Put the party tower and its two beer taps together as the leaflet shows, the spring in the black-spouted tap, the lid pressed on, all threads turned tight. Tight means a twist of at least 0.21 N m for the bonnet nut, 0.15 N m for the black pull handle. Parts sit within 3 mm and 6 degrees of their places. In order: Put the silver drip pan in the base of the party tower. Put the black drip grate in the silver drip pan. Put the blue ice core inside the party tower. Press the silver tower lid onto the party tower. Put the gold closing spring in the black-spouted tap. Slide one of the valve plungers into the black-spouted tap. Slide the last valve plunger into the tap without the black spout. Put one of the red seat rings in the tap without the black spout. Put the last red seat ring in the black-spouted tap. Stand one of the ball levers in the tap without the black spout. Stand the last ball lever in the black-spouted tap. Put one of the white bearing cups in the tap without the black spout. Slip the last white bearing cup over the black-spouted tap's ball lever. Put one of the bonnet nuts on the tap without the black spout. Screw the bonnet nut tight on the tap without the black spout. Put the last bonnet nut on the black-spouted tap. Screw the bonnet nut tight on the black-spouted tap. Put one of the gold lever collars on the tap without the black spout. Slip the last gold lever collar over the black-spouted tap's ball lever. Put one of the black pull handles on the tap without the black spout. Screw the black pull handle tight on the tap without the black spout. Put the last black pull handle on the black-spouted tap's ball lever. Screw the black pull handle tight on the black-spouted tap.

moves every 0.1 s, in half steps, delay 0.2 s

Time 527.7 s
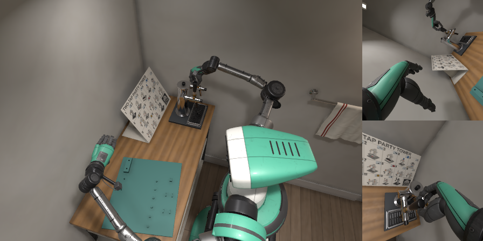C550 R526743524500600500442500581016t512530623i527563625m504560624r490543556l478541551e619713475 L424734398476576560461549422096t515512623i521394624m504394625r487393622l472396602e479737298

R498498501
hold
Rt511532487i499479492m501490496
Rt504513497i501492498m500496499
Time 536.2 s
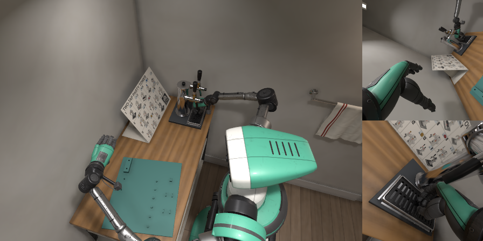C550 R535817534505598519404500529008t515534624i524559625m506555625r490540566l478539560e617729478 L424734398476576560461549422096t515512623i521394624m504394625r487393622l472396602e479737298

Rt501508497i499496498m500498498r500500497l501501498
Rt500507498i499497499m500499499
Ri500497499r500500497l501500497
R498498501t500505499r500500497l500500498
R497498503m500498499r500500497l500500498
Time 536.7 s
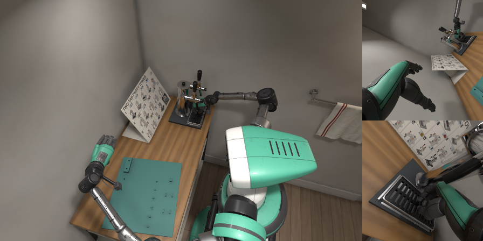C550 R535817534505598519404500529006t515535624i524559625m506553625r490540564l479540558e617729478 L424734398476576560461549422096t515512623i521394624m504394625r487393622l472396602e479737298

R497500503r500500497l500500498
hold
Rr500501498l500501498
R500498500
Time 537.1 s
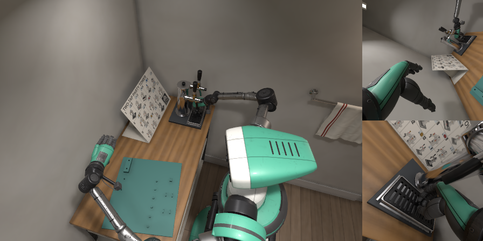C550 R535817535505598519404500529006t515535624i524559625m506553625r490540561l479540556e617730479 L424734398476576560461549422096t515512623i521394624m504394625r487393622l472396602e479737298

hold
hold
R500500500500504500500
R500498500500508500500
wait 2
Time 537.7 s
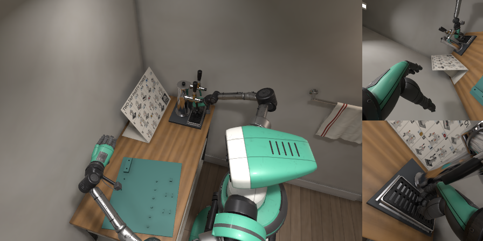C550 R534817535506598518405500530006t515535624i524559625m506553625r490541559l478541554e616730479 L424734398476576560461549422096t515512623i521394624m504394625r487393622l472396602e479737298

R500500500
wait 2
Rt501503500i499498500m500499500
Rt500501500i500499500m500499500
Rt500499500i500501500m500501500
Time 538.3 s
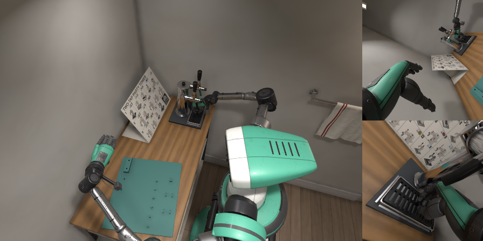C550 R534817535506598518405500532006t515535624i524559625m507553625r490541559l478541554e616729479 L423734398476576560461549422096t515512623i521394624m504394625r487393622l472396602e479737298

Rt500498500i500502500m500502500
Rt500498500i500503500m500503500
Rt500497500i500503500m500503500
Rt500492500i500508500m500512500r500500502l500500502
Rm500512500l501498503
Ri500505500
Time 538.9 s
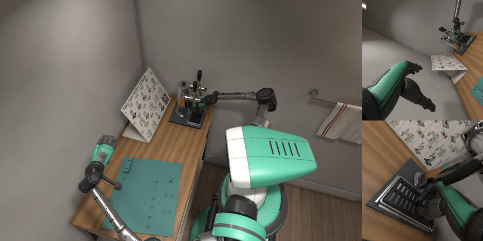C550 R534817535506598518405500532011t515532625i524562625m507556625r490541559l478541554e616729479 L424734398476576560461549422096t515512623i521394624m504394625r487393622l472396602e479737298

Rr500500502l500499504
Rr500500502
Rr500500502l500500502
R505488496r500500502l501500501
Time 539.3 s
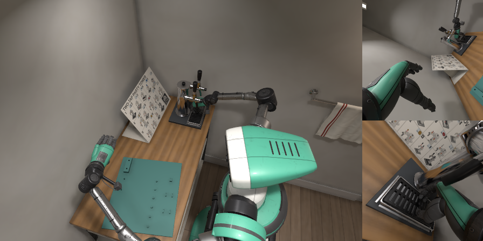C550 R534817535506598518405500532027t515525625i524568625m507568625r490541561l479539557e616729479 L424734398476576560461549422096t515512623i521394624m504394625r487393622l472396602e479737298

R510470493r500500502e524498489
R531462484r500500502
R562470477
R589476470r500499501
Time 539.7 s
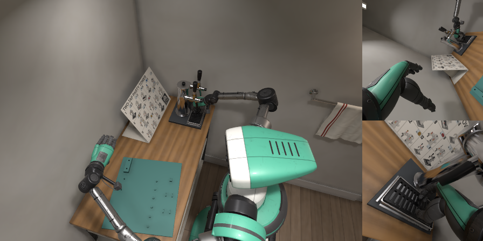C550 R535814534506598518405500532028t515525625i524568625m507568625r490541564l479539559e618729478 L423735398476576560461549422096t515512623i521394624m504394625r487393622l472396602e479737298

R601474467
R596460464e576480433
R581442464
R560438469
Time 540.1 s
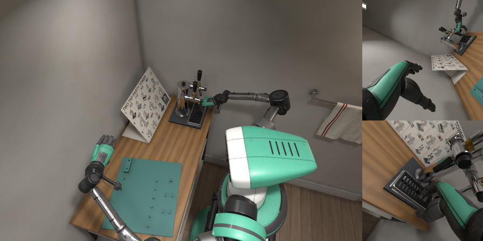C550 R551809529506598519405500532028t515525625i524568625m507568625r490540566l479539559e632724468 L424734398476576560461549422096t515512623i521394624m504394625r487393622l472396602e479737298

R540452479
R522472489
R511486495
hold
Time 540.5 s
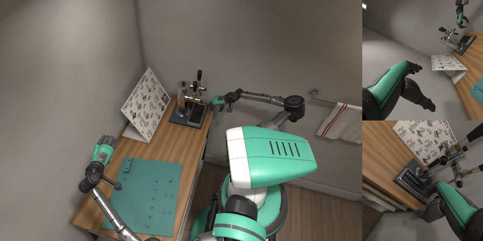C550 R564798522506598519405499532028t515525625i524568625m507568625r490540566l479539559e643721455 L424734398476576560461549422096t515512623i521394624m504394625r487393622l472396602e479737298

R502498499
hold
hold
hold
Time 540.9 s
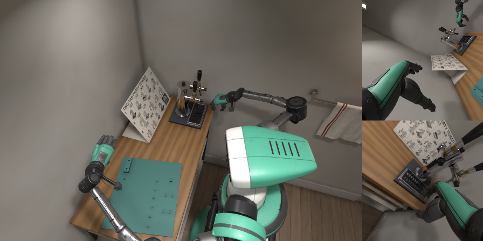C550 R565796522506598518405500532028t515525625i524568625m507568625r490540566l479539559e645720454 L424735398476576560461549422096t515512623i521394624m504394625r487393622l472396602e479737298

hold
hold
hold
hold
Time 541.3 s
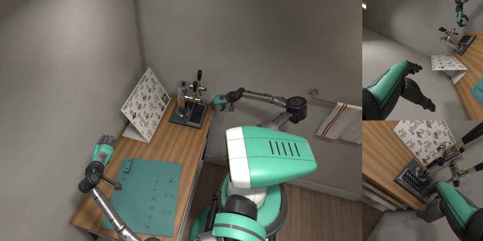C550 R566796522506598518405500532028t515525625i524568625m507568625r490540566l479539559e645720454 L424734398476576560461549422096t515512623i521394624m504394625r487393622l472396602e479737298

hold
hold
hold
hold
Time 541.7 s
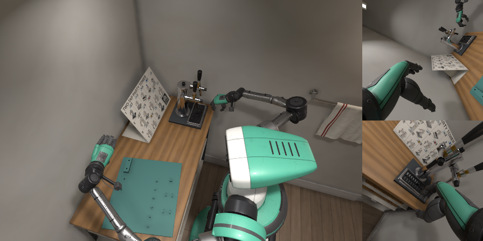C550 R566796522506598518405500532028t515525625i524568625m507568625r490540566l479539559e645720454 L424734398476576560461549422096t515512623i521394624m504394625r487393622l472396602e479737298

done
